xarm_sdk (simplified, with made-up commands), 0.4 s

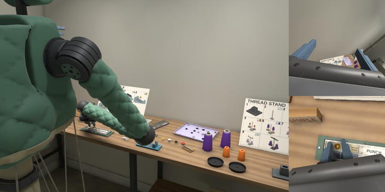R 628 159 37, 53 16 -84, 28 -96 0, 25. L 759 457 678, 71 -69 -12, -63 -71 33, 110. Base. Camera -614 -808 711, 87 39 -29, 41 -91 -1
right.set_servo_cartesian([627.9, 158.9, 37.4, -179.7, -33.3, 15.9])
right.set_gripper_position(190)
left.set_servo_cartesian([758.6, 457.4, 678.3, 110.9, -69.5, 26.4])
left.set_gripper_position(850)
base.move(0.0, 0.0, 0.0)

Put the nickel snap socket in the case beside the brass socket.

right.set_servo_cartesian([645.8, 89.0, 72.1, -179.8, -33.3, 13.2])
right.set_gripper_position(191)
left.set_servo_cartesian([758.7, 457.1, 678.3, 110.8, -69.6, 26.4])
